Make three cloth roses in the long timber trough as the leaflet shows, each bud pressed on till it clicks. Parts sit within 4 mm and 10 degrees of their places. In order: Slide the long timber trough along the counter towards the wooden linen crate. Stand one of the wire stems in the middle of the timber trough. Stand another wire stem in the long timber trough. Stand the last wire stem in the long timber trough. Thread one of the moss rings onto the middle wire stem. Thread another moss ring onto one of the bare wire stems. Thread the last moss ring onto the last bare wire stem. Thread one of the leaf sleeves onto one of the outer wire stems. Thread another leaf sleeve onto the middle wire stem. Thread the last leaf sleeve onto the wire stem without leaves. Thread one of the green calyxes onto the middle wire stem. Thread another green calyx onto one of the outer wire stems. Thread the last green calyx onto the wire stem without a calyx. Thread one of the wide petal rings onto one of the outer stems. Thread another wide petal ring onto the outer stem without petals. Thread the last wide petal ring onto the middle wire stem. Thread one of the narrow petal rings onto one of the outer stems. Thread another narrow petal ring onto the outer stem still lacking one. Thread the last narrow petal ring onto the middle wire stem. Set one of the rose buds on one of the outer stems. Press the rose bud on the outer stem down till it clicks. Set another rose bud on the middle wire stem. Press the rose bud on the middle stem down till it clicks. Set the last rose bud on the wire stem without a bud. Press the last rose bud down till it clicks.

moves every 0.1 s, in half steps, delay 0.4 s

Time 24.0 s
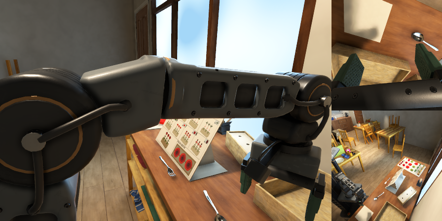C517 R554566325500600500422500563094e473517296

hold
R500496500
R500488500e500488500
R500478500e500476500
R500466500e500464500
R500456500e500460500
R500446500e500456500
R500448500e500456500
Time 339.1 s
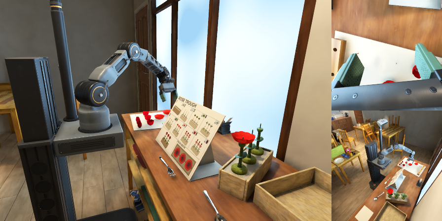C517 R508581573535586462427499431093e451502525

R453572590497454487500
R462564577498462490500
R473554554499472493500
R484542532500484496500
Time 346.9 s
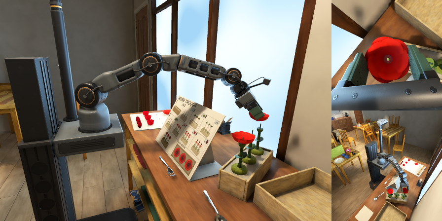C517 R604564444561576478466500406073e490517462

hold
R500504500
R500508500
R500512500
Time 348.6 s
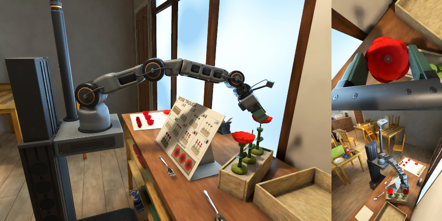C517 R604564444562575477466500406073e489515463

R452500516
R460500514
R478500509501500503500
hold
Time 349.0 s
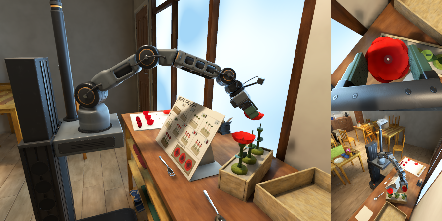C517 R595563447562575477466500406073e482502464

R500502500
hold
R503500499
R521498493
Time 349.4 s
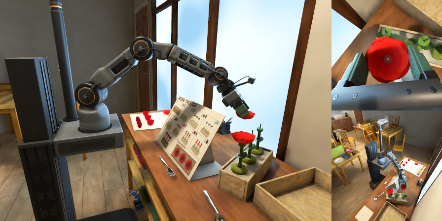C517 R589563449561576478466500406073e478497465

R544500484
R561502477
R566502475
R555506480
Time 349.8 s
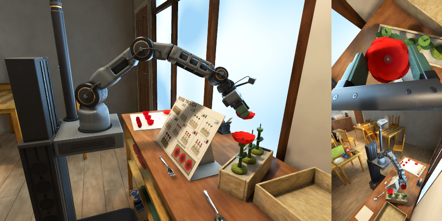C517 R591563449561576478466500406073e479498465

R538512486
R519508494
hold
R500498500
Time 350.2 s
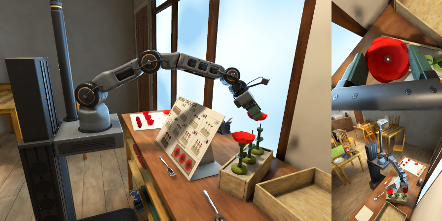C517 R603564444561576478466500406073e488514463

hold
R500502500
R500506500
R500508500
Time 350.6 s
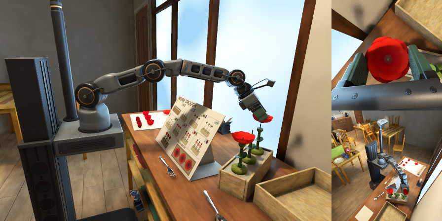C517 R605565443561576478466500406073e490519462

R500510500
R500512500
R500512500
R500512500
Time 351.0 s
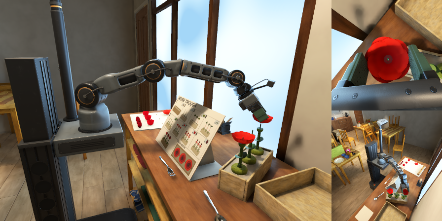C517 R605566443561576478466500406073e490519462

R500510500
R500510500
R500510500
R498510499
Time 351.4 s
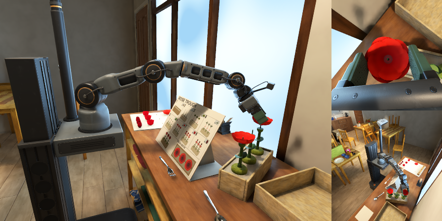C517 R605568443561576478466500406073e491520462

R498510499
R500508500500500500517
R500506500
hold
